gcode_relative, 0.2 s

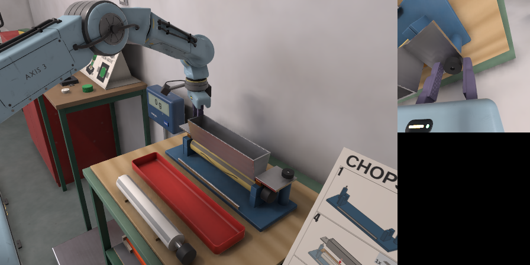R 728 189 119, 0 0 -100, 35 94 0, 35. Base. Camera 213 -495 533, 53 69 -49, 79 -61 1

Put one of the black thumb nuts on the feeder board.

G91 G1 X5.8 Y-4.1 Z-0.4 A0.0 B0.0 C-24.6 S34.9
